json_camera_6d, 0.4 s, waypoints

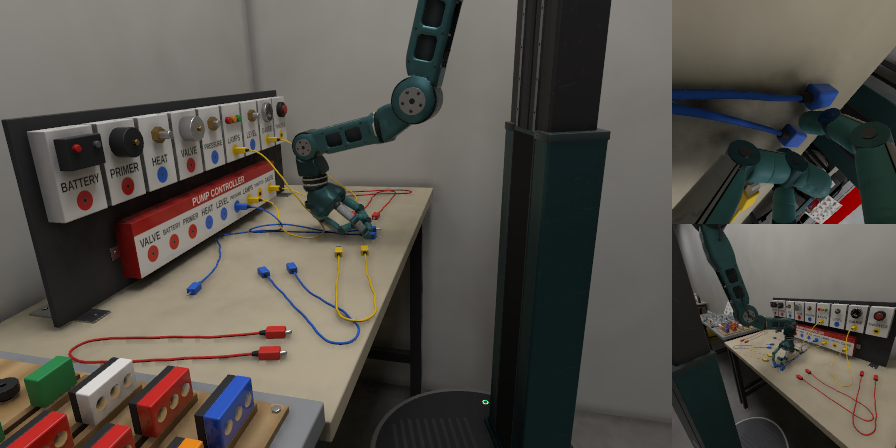R 63 24 1122, 73 68 9, 66 -67 -34, 33, tips 0 27 114, 20 12 152, -21 12 152. Base. Camera 372, -5 -95 -30
{"arm": {"position": [0.063, 0.024, 1.122], "rotation": [0.167, -0.307, 0.937, 0.662, -0.670, -0.337], "gripper": 0.033, "thumb": [0.000, 0.027, 0.114], "index": [0.020, 0.012, 0.152], "middle": [-0.021, 0.012, 0.152]}, "base": [0.000, 0.000, 0.000]}

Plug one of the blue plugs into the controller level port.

{"arm": {"position": [0.063, 0.023, 1.121], "rotation": [0.166, -0.307, 0.937, 0.662, -0.669, -0.337], "gripper": 0.009, "thumb": [0.000, 0.027, 0.113], "index": [0.000, 0.000, 0.144], "middle": [-0.001, 0.001, 0.144]}, "base": [0.000, 0.000, 0.000]}
